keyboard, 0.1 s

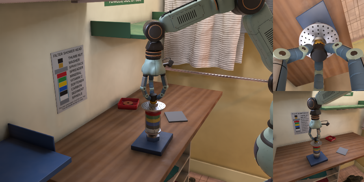R 61 381 1011, 0 100 0, 12 0 -99, 26, tips 0 -20 147, 19 11 147, -18 11 147. Base. Camera 599, 0 34 94, 100 1 0

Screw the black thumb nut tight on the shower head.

> e11 x15
